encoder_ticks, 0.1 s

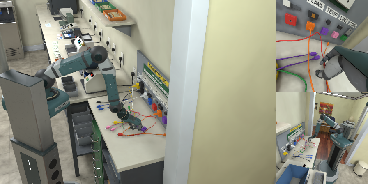R joints 55 60 113 -32 24, 380 -410 846, 24 8 -97, 28 -96 -1, 12, tips 15 28 124, 15 66 125, 7 43 74. Torso joints 769. Base. Camera -946 -1194 2007, 75 44 -50, 50 -86 0
2674,2727,3338,1681,2321,12,15,28,124,15,66,125,7,43,74,769,0,0,2048

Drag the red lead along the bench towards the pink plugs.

2683,2750,3322,1671,2318,12,15,28,124,15,66,125,6,43,74,769,0,0,2048
